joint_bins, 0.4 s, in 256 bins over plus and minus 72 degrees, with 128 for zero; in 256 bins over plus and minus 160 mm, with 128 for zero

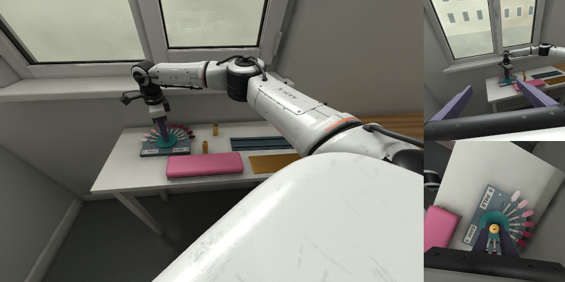R joints 93 21 -99 54 -83 85 -40, 608 -184 51, 0 0 -100, 96 -29 0, 26. L joints 26 53 48 143 -71 94 17, 327 237 367, 70 -64 -33, -67 -74 2, 128. Torso joints 275. Base. Head -40 45. Camera 133 -52 467, 55 -45 -71, -64 -77 0

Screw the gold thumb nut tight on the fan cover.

128 128 128 128 128 128 129 99 128 128 128 128 128 128 128 255 128 128 128 128 128 128
